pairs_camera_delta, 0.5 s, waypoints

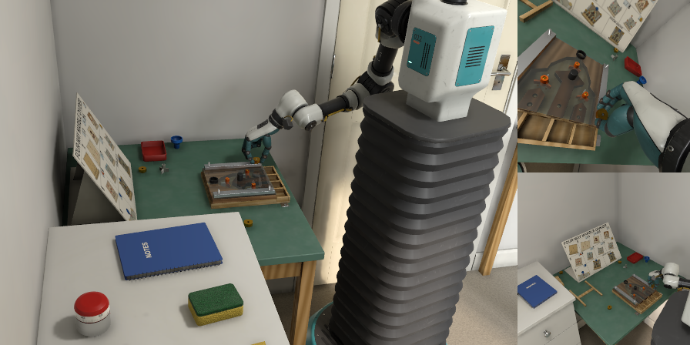R -7 -44 1955, -6 87 49, -100 -5 -3, 16, tips 15 30 124, 24 60 125, 6 63 126, -10 40 61, -21 40 55. Base. Camera 978, 6 -87 -49

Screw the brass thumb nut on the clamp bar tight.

position x=+0 y=+0 z=+1 rotation rx=-0.4 ry=+10.3 rz=+6.2 grip=-15 thumb thumb_x=+5 thumb_y=+36 thumb_z=-16 index index_x=-4 index_y=-17 index_z=-7 middle middle_x=-1 middle_y=-21 middle_z=-10 ring ring_x=+0 ring_y=+2 ring_z=-4 little little_x=-1 little_y=+1 little_z=-4 | base forward=+0 left=+0 turn_left=+0.0
